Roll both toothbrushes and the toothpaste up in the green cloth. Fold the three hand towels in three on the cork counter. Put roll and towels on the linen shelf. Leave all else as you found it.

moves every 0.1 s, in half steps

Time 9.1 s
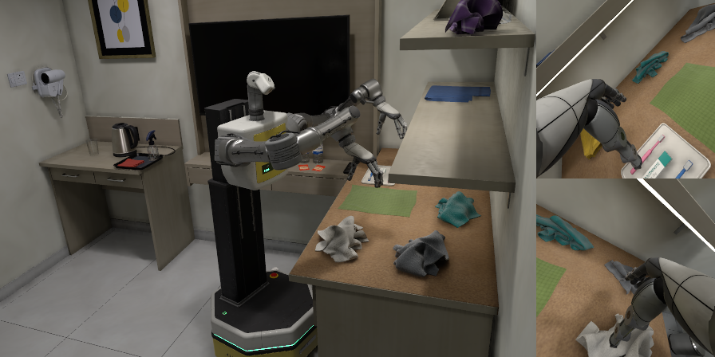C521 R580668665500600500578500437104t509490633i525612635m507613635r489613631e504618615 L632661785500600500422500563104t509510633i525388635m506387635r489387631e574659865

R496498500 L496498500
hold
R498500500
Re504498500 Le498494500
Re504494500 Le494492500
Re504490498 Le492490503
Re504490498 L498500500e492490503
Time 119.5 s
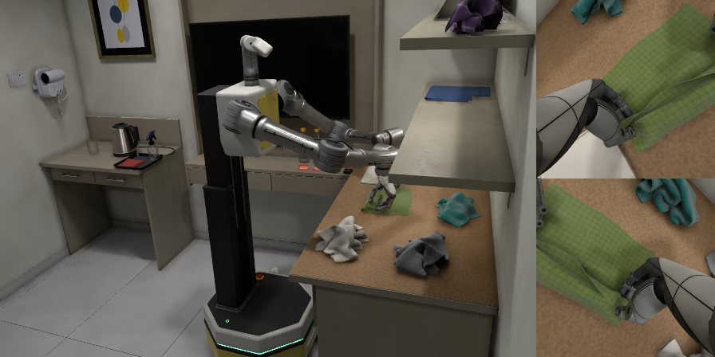C521 R599713707447582522576557469024t515531634i525571636m507571635r489570631e545634645 L622714759447582522424443531024t515470634i525429635m506430635r488429631e575667826

R500496498495500488500 L500496498495500488500
R500496498495500488500 L500496498495500488500
R502496498495500488500 L500496498495500488500
R502498498495500486500 L502496498495500488500
R502498498495500486500 L502498498495500486500
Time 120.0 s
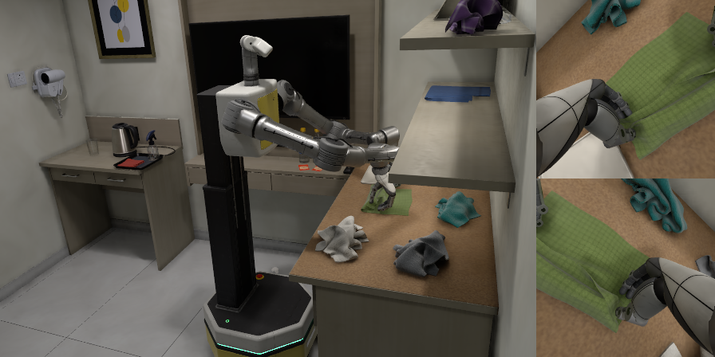C521 R601713706456588518581547466025t515530634i525571636m507571635r489571631e545632643 L623714758456588518419452534025t515470634i525429635m506429635r488429631e572668829

R504498496495500486500 L504498496495500486500
R508500495495500486500 L506500496495500486500
R510502493493500484500 L510500495495500484500
R510502493493500484500 L510502495493500482500
R510502493493500484500 L510502495493500482500
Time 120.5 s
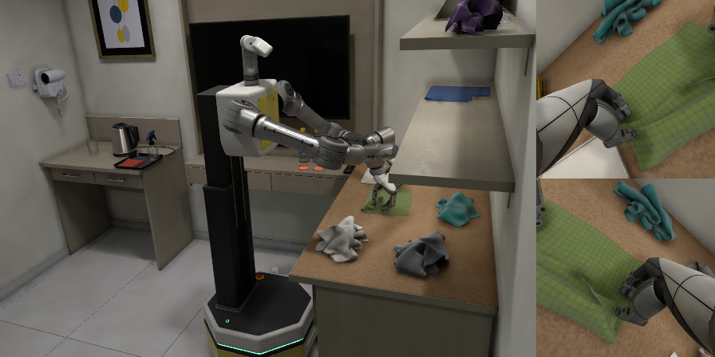C521 R604713705468594513587535464025t515530634i525571636m507571635r489571631e545630642 L626714757468594513413465536025t515470634i525429635m506429635r488429631e569670832

R510502495495500484500 L508502495493500484500
R508500495495500484500 L508500495495500484500
R506500496495500484500 L506500496495500486500
R502496496495500486500 L502496496495500486500
R500490496495500488500 L500490498495500488500
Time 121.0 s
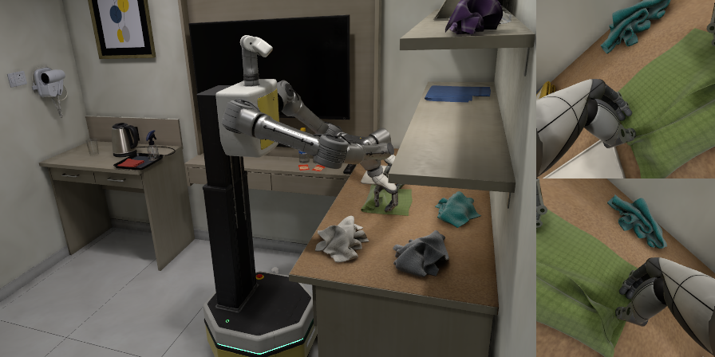C521 R607714703480598509590521463025t515530634i525571636m507571635r489571631e545629641 L629715756480598508410478537025t515470634i525429635m506429635r488429631e565672834

R498482494495500490500 L500482500495500488500
R495472490495500490500 L500470502495500490500
R493464488495500490500 L498462502495500490500
R493460488495500490500 L498460502497500490500
R493462490497500492500 L498464502497500492500
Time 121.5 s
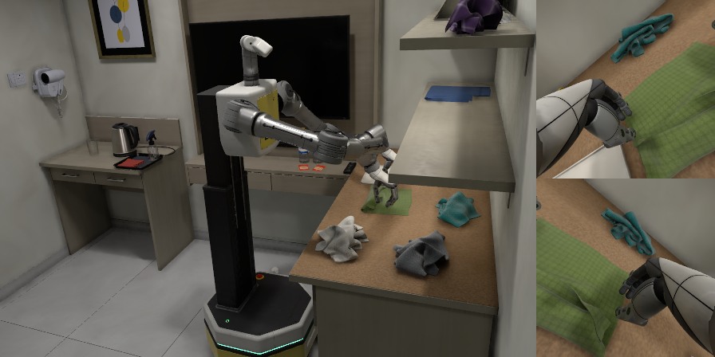C521 R607708701488599505592513462025t515530634i525571636m507571635r489571631e544624638 L629709756488599505408487538025t515470634i525429635m506429635r488429631e564672837

R493470490498500494500 L498470500498500494500
R495480492 L500478500
R496488496 L498488500
hold
hold
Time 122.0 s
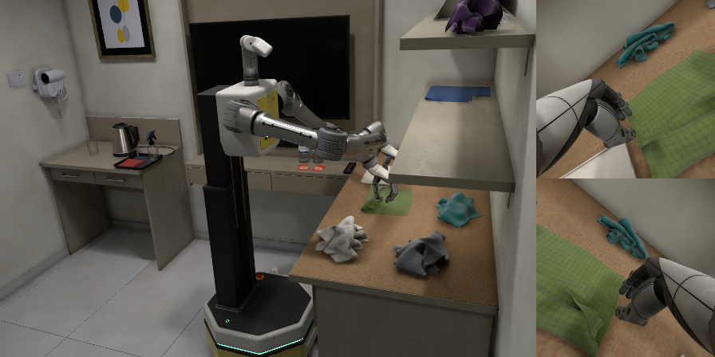C521 R606703700492600503592509462025t515530634i525571636m507571635r489571631e544621636 L630704757492600503408491538025t515470634i525429635m506429635r488429631e564671838

R494498494500498498500 L494498496500500498500t500501500i500499500m500499500r500499500
R487496489500494498500 L487498493498500496500t499504500i500496500m500496500r500495500
R480494479500488496500 L479496490498500494500t499507500i500493500m500492500r500492500
R474490472498484496500 L473494486497500490500t498510500i500490500m500490500r500490500
R467488466498480494500 L464494481495500488500t498511500i500489500m500489500r500490500
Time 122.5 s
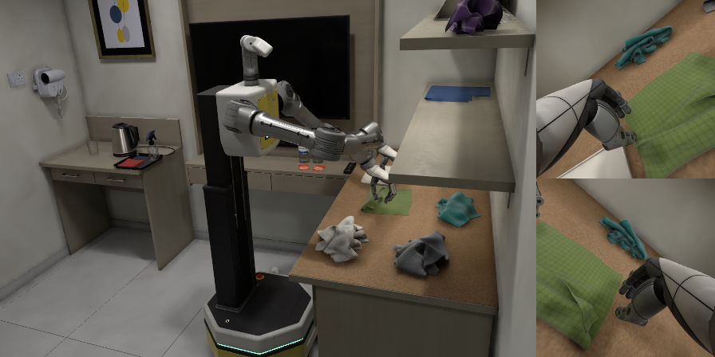C521 R604702697494600502594507468025t515530634i525571636m507571635r489571631e541619631 L627703755495600502408494538036t514475634i525423635m506423635r488422631e562673838

R463486463500476494500 L460496477495500486500t498511500i500489500m500490500r500490500
R459488459500472494500 L458496475495500486500m500493500r500492500
R457488459500472494500 L456496475495500486500m500496500
R459488461500472496500e450486446 L458496475495500486500
R461488465500472498500e450486450 L460498477495500488500
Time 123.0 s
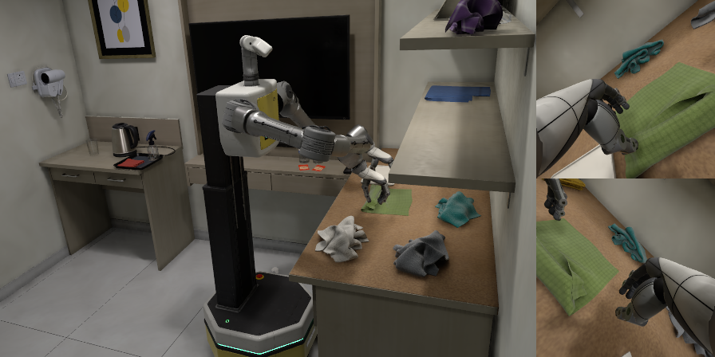C521 R593699686499600500600501492025t515530634i525571636m507571635r489571631e530614617 L617703749508600497408508538061t512488634i525411635m506411635r488410631e554679837

R464490471500472498500e457482459 L466496478495500490500
R468492474500474498500e463478467 L468500480495500492500
R470492478500474500500e468476472 L470500480497500492500
R471492482502472502500e468476474 L468502478497500492500
R469492482500470500500e470474478 L468504476497500492500
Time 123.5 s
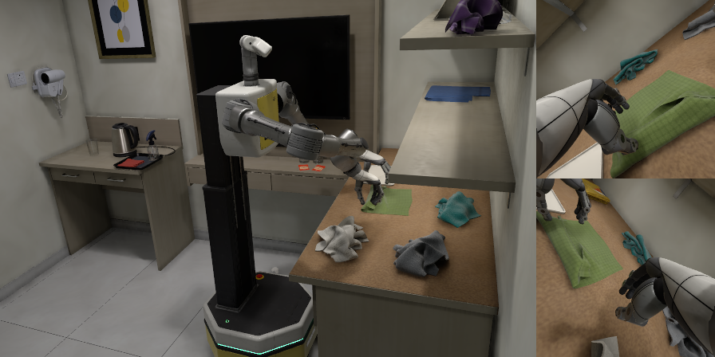C521 R586697681500600500599500514025t515530634i525571636m507571635r489571631e520609608 L610702744515599494409516538061t512488634i525411635m506410635r488409631e548684834

R469494482500470500500e474466478 L468506476497500492500
R469494484500470500500e479466484 L470506478498500494500
R473494486502472502500e483466489 L474506480498500494500
R473494488500472502500e487468493 L477508484498500494500
R475494490500474502500e490468495 L479508486498500494500
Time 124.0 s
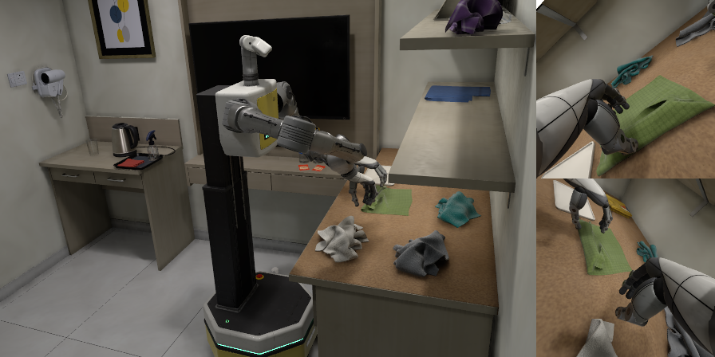C521 R578696676500600500591500542025t515530634i525571636m507571635r489571631e514601604 L603704737522597492410523537061t512488634i525411635m506410635r488409631e543689831

R479496494500478500500e496468498 L485508489
R482498495502480500500e500470502 L489510493498500498500
R486498497500482500500e504474506 L494510496498500498500
R488500497500486502500 L496514500
R488498499500486502500e511470509 L498516502500500498500
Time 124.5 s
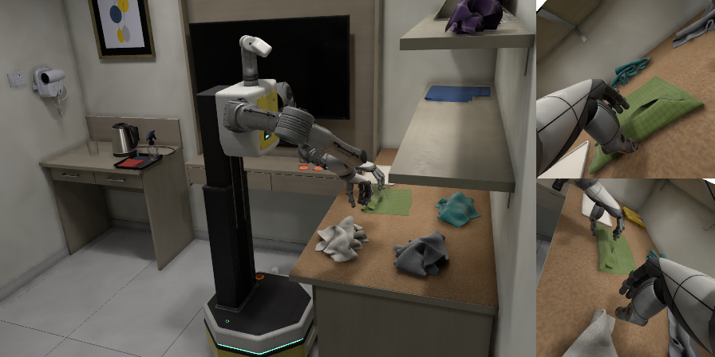C521 R575695674500600500583500556025t515530634i525571636m507571635r489571631e513594604 L600707735524597490411526537061t512488634i525411635m506410635r488409631e540691830

R490498497500486500500e517460515 L500518502
R488500499500488500500e522464520 L498520502
R490500503500490500500e524466522 L498520502
R493502509502492500500e552438552 L498520502498500498500
R494500500500492500500e575408585 L498516500
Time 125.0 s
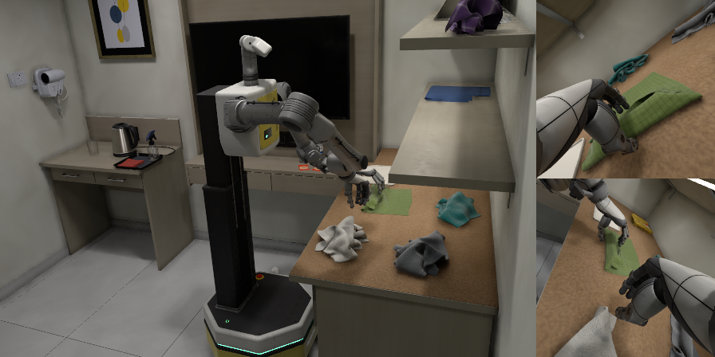C521 R573695674500600500576500565025t515530634i525571636m507571635r489571631e519583610 L601712736525596490411526537061t512488634i525411635m506410635r488409631e537691831

R494496496498494500500e562422578 L498514502
Re533456546 L500506502
R492500501e518484523 L498502500
Re511496513
R496500502500498500500e507498508
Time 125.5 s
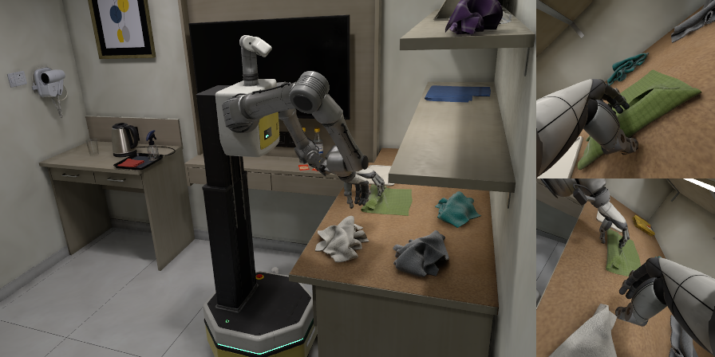C521 R572695673500600500574500567025t515530634i525571636m507571635r489571631e527572620 L601715736525596490411527536061t512487634i525411635m506410635r488409631e536691831

Re504500504 Lt500501500
hold
hold
hold
R496500502 Lt500501500
Lt501497500i500503500m500503500r500503500
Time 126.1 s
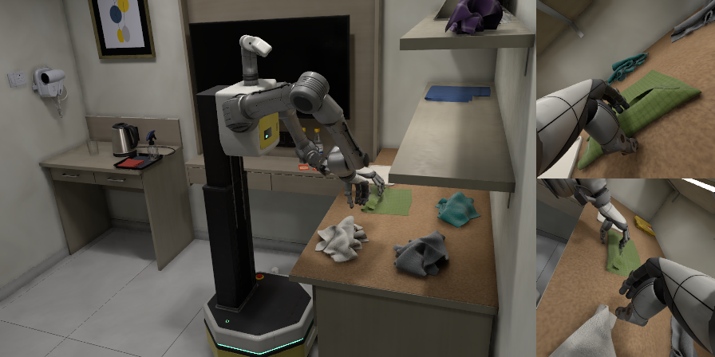C521 R572695673500600500574500568025t515530634i525571636m507571635r489571631e526573619 L601715736525596490411527536061t512487634i525411635m506410635r488409631e536691831

Lt501493500i500507500m500507500r500507500
L500500498500500500500t502490500i500510500m500510500r500510500
L502500498500500502500t502489500i500511500m500511500r500511500
Lt502490500i500511500m500510500r500511500
L502500500502500502500t501492500i500505500m500505500r500505500
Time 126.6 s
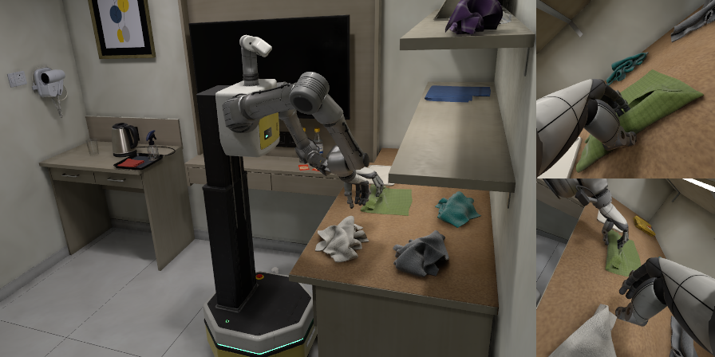C521 R572695673500600500574500568025t515530634i525571636m507571635r489571631e526573619 L601715735524597490411526536037t514476634i525423636m506423636r488424632e537691831

L502502500502500504500t500497500m500506500r500505500
Lt500498499i500504499m500502499r500505500
L500504500502500504500t500493499i499508499m500504499r500506500
L500506500502500504500t501491499m500504499
L500506500t501491499r500503499
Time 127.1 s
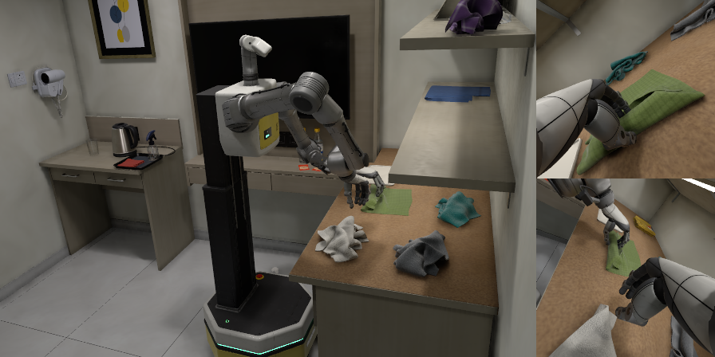C521 R572695673500600500574500568025t515530634i525571636m507571635r489571631e526573619 L602714735522597491410524537035t514476635i525425636m507425635r488429632e539691830

L500508502500500504500t501491498i500506498m500504499
Lt501491498i500507498
Lt501491498r500501500
Lt501491498
Lt501490498
Lt501490498
Lt501490499
Lt501491499
hold
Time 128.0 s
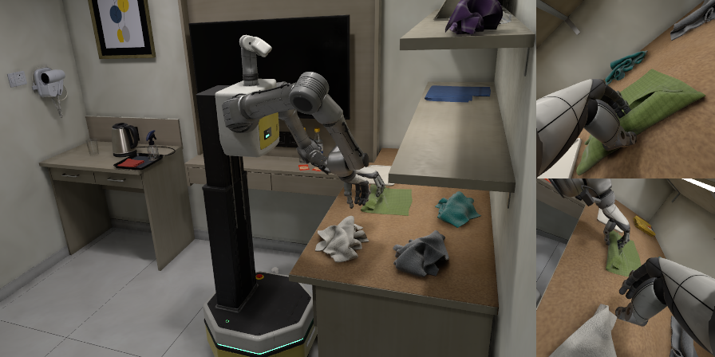C521 R572695673500600500574500568025t515530634i525571636m507571635r489571631e526573619 L602714735521597491410523537035t514476634i525426635m507425635r488429632e539691830

Lt501490498
Lt501490498
Lt501490498
Lt501491498
Lt501491498
Lt501490498
Lt501490499
Lt501490499
Lt501490499
Lt501490498
Lt501490498
Lt501491498
Lt501491498i499506499
L498508500502500504500t501490498
L500508500503500508500t501490499
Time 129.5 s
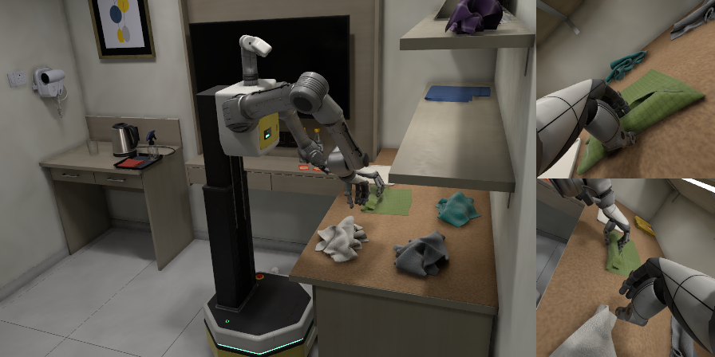C521 R572695673500600500574500568025t515530634i525571636m507571635r489571631e526573619 L602714735521597492410523537035t514476634i525426635m507425635r488429632e539691830

L500506500505500514500t501491499e527492492
L502506500510500521500t501490499
L502506500512500527500t501490498
L500506500510500527500t501490498
L500506500510500525500t501489498i500506499
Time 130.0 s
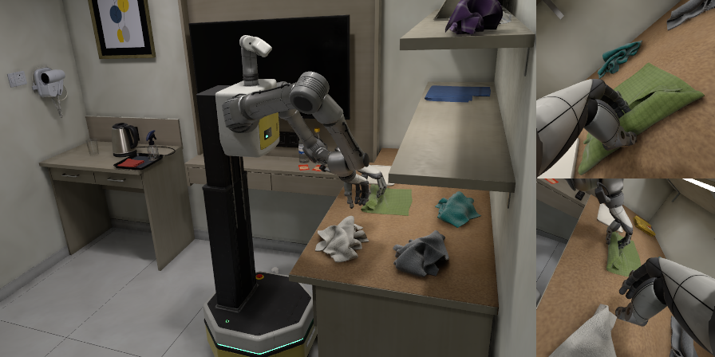C521 R572695673500600500574500568025t515530634i525571636m507571635r489571631e526573619 L603714735507600498408507538035t514477635i524426635m507425635r488428632e548688826

L500504500510500523500t501488498i500507499
L500500500510500523500t501488498
L500498500510500523500t501491498i500505499
L502498498510500523500t501491498i499506499m500502500
L504498498510500523500t500492499m500502500r500502499
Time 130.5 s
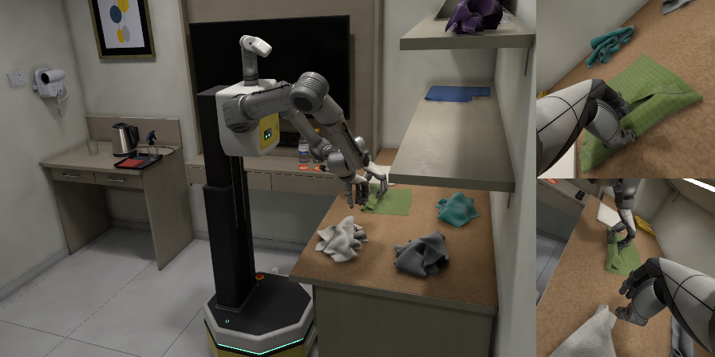C521 R572695673500600500574500568025t515530634i525571636m507571635r489571631e526573619 L603714735487599505408486538028t515472634i525428635m507428635r488429632e555686820

L504496500508500521500t500494499
L504496500508500521500t500495499i500505499m500502500
L504496500510500521500t500494499i500506499m500503500
L504496498510500521500t500495499
L504498498510500521500t500495499
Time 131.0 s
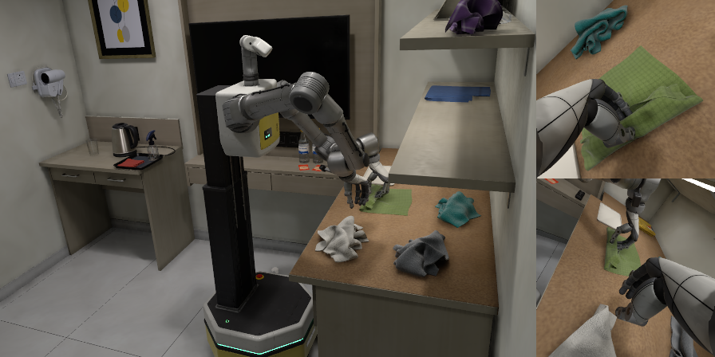C521 R572695673500600500574500568025t515530634i525571636m507571635r489571631e526573619 L604714734466593514414464535020t516467633i525432635m507431635r488431631e562683813

L506498498510500523500t500494499i499505499m500502500e534478471
L506498496510500525500t500495499e544468477
L508498497510500527500t500495499m500502499e551458480
L508500497512500527500t500495499i500504499m500503499e553456482
L508500497512500527500e551454482
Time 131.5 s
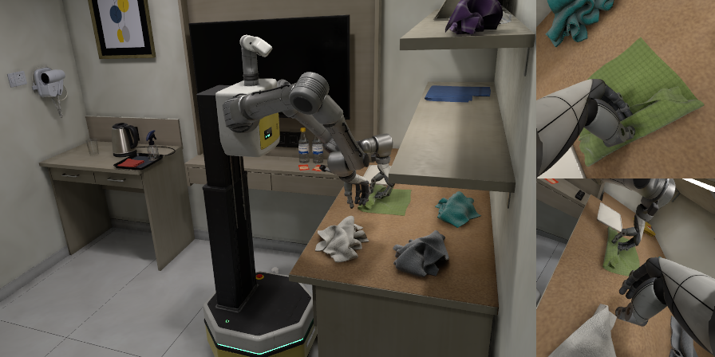C521 R572695673500600500574500568025t515530634i525571636m507571635r489571631e526573619 L605713734446581522425442531017t516466633i524434635m507432635r488431631e572675808

L506498498510500525500t500495499i500504499e547456480
L506498498508500523500t500494499e541456481
L504500500508500521500t500494499e537458481
L504500500507500518500t500494499e531464480
L504500500507500514500t500495499r500499500
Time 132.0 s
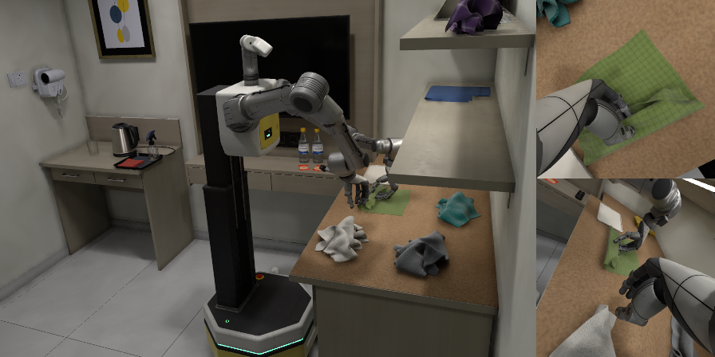C521 R572695673500600500574500568025t515530634i525571636m507571635r489571631e526573619 L606713733431566529439425525016t516465634i525435635m507433635r488431631e582665804

L502498500505500510500t500496499e519478485
L500498500503500508500t500498499i500503500m500502500
Lt500499499i500502500
L498498500t500499500r500499501
Lt500499500m500501500
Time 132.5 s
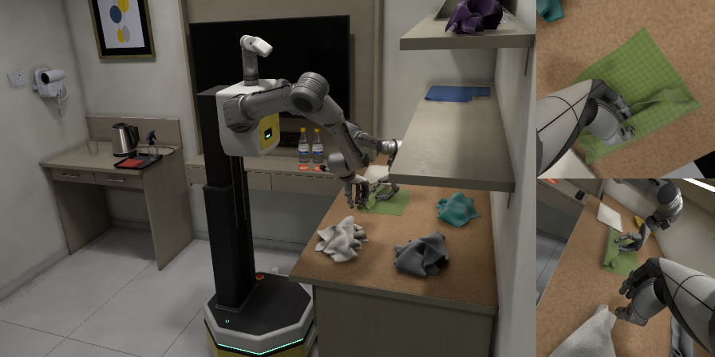C521 R572695673500600500574500568025t515530634i525571636m507571635r489571631e526573619 L606713733427561530444421523016t516466634i525435635m507433635r488430631e585662802

hold
Lr500501500
Lt500499500
L498500502t499500500
Li500500501
